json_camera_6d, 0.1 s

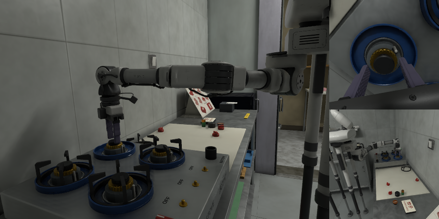R -186 102 763, 4 98 17, 56 12 -82, 58. Base. Camera 372, -5 -98 -18
{"arm": {"position": [-0.186, 0.102, 0.763], "rotation": [0.830, -0.132, 0.542, 0.556, 0.122, -0.822], "gripper": 0.058}, "base": [0.000, 0.000, 0.000]}

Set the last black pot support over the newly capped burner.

{"arm": {"position": [-0.181, 0.069, 0.773], "rotation": [0.835, -0.131, 0.535, 0.549, 0.123, -0.827], "gripper": 0.023}, "base": [0.000, 0.000, 0.000]}
